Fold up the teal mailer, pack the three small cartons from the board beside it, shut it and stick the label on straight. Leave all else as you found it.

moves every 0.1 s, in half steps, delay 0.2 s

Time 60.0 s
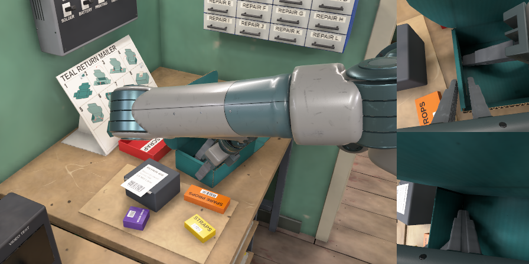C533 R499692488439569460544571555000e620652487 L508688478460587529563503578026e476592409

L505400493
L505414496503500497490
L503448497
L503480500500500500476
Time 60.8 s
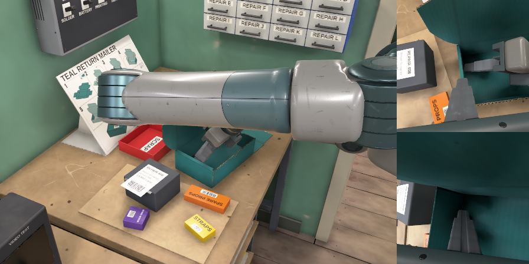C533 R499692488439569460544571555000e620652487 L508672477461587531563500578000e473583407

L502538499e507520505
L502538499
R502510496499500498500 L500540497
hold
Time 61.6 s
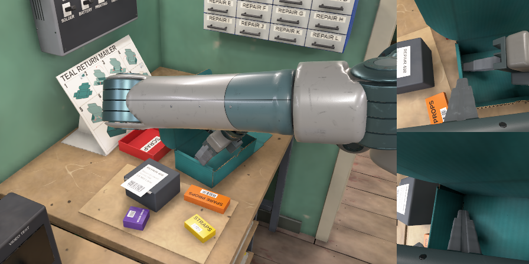C533 R499692488439569461544571555000e620652487 L508675477460585533563500578000e473585408

R502492496
R505490503
R507488505
hold
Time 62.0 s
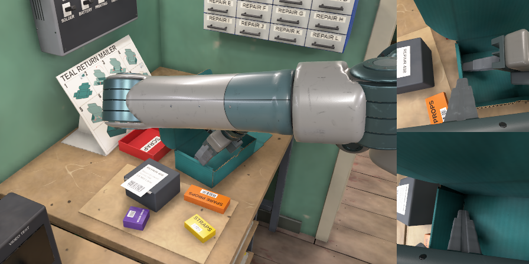C533 R499691488440570461545570556000e620652487 L508675477460586532563500578000e473585408

hold
hold
hold
hold
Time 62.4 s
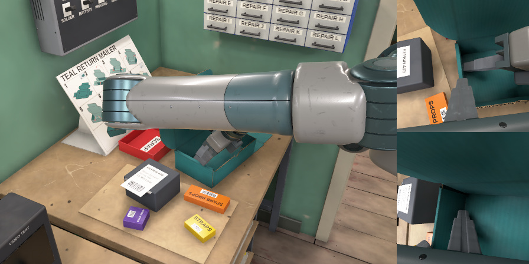C533 R500690488439569460544571555000e620652488 L508675477460586533563500578000e474585408

hold
hold
R498502501
hold
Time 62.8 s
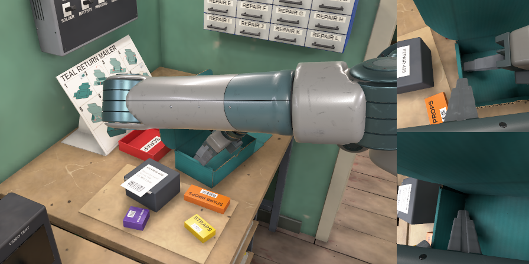C533 R500690488439569460544571555000e620652488 L509675477460586532563500578000e473585408

hold
R498502501
hold
hold
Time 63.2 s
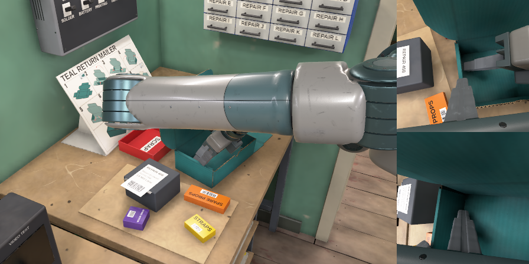C533 R500690488439569460544571555000e620652488 L509675477460586532563500578000e474585408

hold
hold
R513458518509502495500 L502506499
R530416537518502490500 L503482500
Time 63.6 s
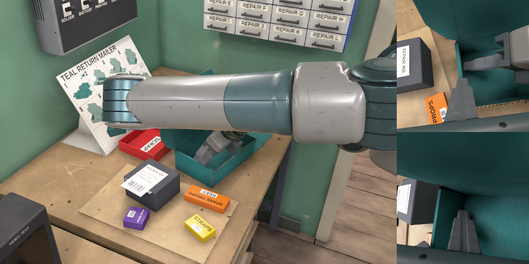C533 R499690488439569460544571555000e620652488 L509675477460586532563500578000e474585408

R551394564525502486500 L503478500
R573402580528502483500 L503482500500498500526
R592428592528502483500 L503508500499498498500e500502500
R605454599528502483500 L500536503496500495500e504512502
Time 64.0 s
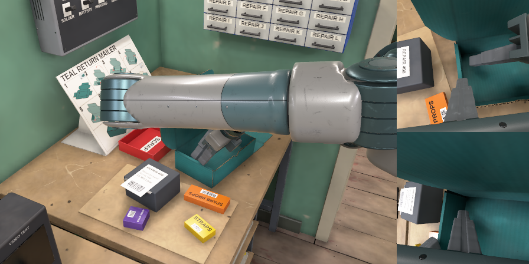C533 R505677497444577469549561562000e623649496 L508673478461587531563500578007e473584408

R612480604528502483500 L486558512491500489500e503512500
R615494607527500482500 L475568520487500482500e503510500
R616500605527500482500 L467568526482500476500
R616502605528500481500 L464564529479500473500
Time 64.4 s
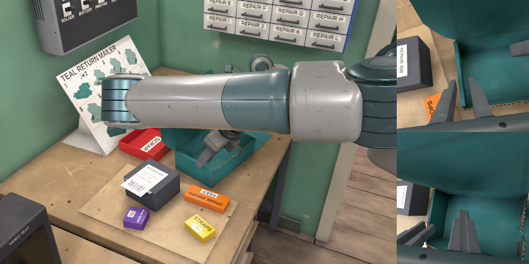C533 R520671511450584481555548569000e633646506 L507679479464589528562500578026e474585408

R614508605528502481500 L473544521484500479500
R611516608527502479500 L486524512492500488497
R602532610527500479500 L497510503
R592546614527500479500 L499506498500500497482
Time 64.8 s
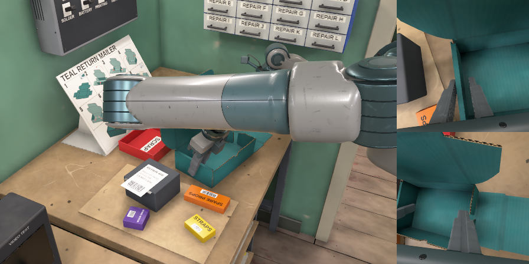C533 R539672528459591495559531575000e645643515 L502689483476595518562501578026e474586409

R585558615527500479500 L502510499
R578560613525502480500 L500514497500500500500
R567554598522502483500 L500516497
R554542577518502487500 L500516497500500500497
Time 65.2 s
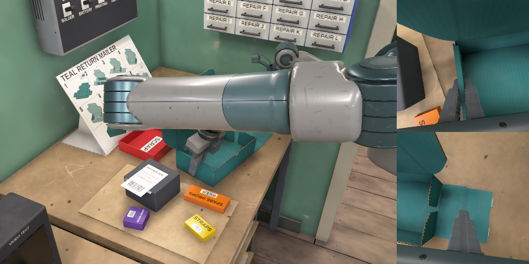C533 R554680547470595509562512578000e654639520 L502690483477596518562500578009e474586409

R534526548511500491500 L500516497500500500505
R515512524506500495500
R504504507
hold
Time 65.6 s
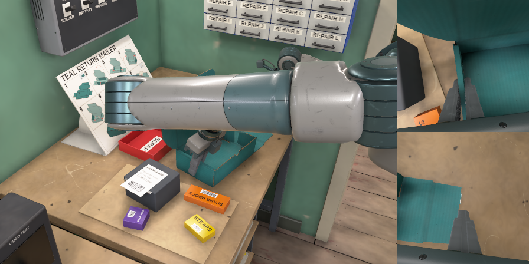C533 R562686559477596517563501578000e658638522 L502690483477596518562500578009e474586409

hold
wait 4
R499498496
hold
hold
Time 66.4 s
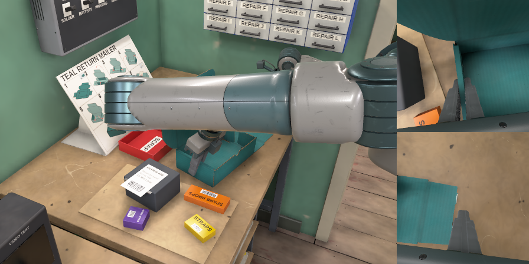C533 R563687559477596518563500578000e658638522 L502690483477595518562500578009e474586409

hold
hold
R500520500
R500540500
R500548497
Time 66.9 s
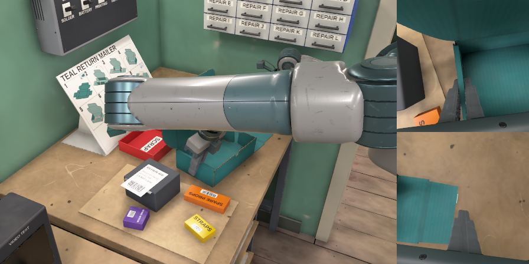C533 R562687559477596518563500578000e658638522 L502690483477595518562500578009e474586409

R496536495
R493520492
R491508489
R489504488
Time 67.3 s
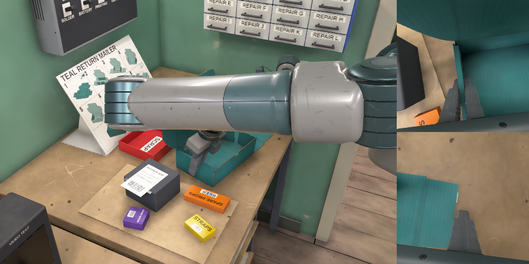C533 R562693558477596518563500578000e657640520 L502690483477595518562500578009e474586409

R490502485
R488490486
R489474488
R491456489
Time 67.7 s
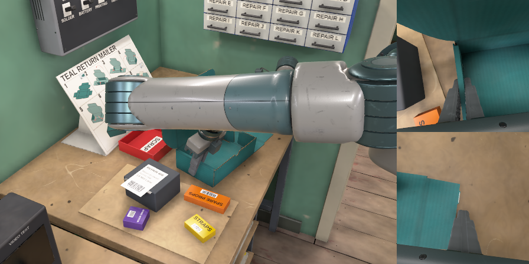C533 R561693557478596519563499578000e656640520 L502690483476595518562500578009e474586409

R487444485
R482442476
R476446470497500503500
R471452464494500505500
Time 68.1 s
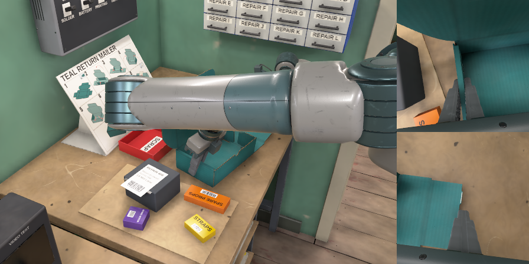C533 R560686556478596519563499578000e655639521 L502690483476595518562500578009e474586409

R467464460488500511500
R469490461479500518500
R472518466469500525500
R476542470464500529500
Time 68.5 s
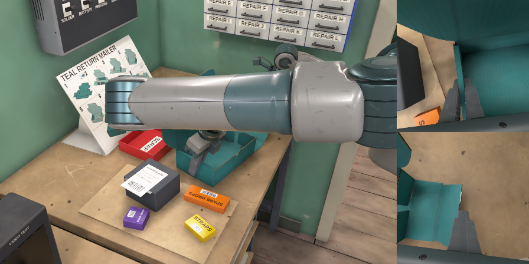C533 R557680552476596516563503578000e653638521 L502690483476595518562500578009e474586409

R479540473467500526500
R478506472483500515500
R472464466503500500500
R465434457516500488500
